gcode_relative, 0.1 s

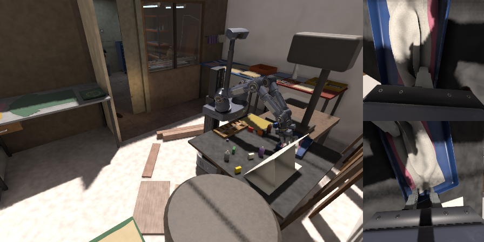R 679 -139 866, 33 12 -94, 94 -17 31, 28. L 659 25 825, 39 0 -92, -92 -1 -39, 0. Base. Camera 989 -1538 1759, -64 58 -51, 67 74 0

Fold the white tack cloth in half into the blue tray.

T1 G91 G1 X-0.1 Y0.2 Z0.5
T2 G91 G1 X0.0 Y2.6 Z-0.2 A0.0 B0.0 C0.0 S0.4
